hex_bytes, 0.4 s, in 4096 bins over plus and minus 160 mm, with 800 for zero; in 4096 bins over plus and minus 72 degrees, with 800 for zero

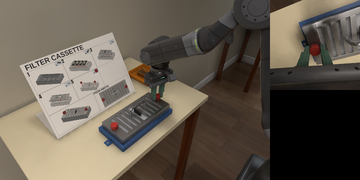R 95 573 718, 0 100 0, -85 0 -53, 26. Base. Camera 1496, 0 60 80, 100 0 0

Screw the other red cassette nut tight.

8037FA801802807CC9DC2800800800
